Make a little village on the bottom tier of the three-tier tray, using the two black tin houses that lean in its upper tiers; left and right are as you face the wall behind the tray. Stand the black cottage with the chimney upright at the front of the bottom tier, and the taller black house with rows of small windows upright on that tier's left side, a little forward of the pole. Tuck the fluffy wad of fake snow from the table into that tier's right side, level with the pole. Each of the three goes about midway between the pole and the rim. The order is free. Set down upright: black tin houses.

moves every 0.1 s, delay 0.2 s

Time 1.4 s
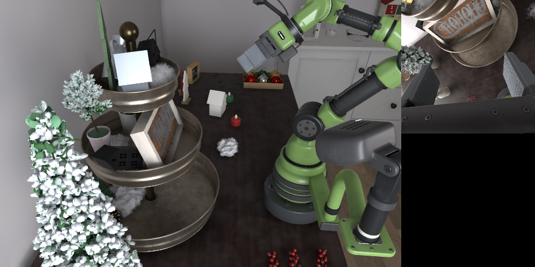C534 R526569426424565502530532590094

hold
R497505504
R493513511501501499500
R488523521502501498500
R485530528502501498500
R485536535502501498500
R485539538502501499500
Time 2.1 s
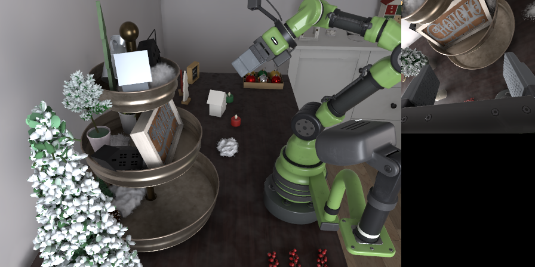C534 R523574430425566503531531590094

R487540541502501499500
R489540541
R491540541502501499500
R492540540
R493541539502502500500
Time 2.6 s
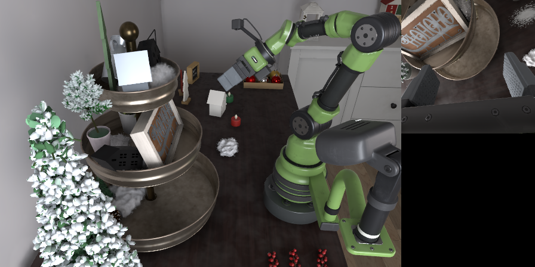C534 R517591446426567505532529590094

R494541538502502500500
R495541536503502500500
R496541534503502500500
R498541532504503500500
R499542530504504499500
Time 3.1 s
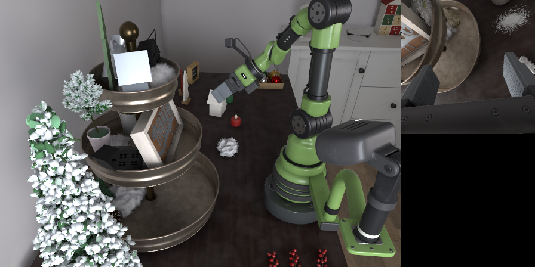C534 R514606461426567507533527590094

R500542527504505499500
R501542525505505499500
R502543522506506500500
R503544520506506500500
R505544518507507499500
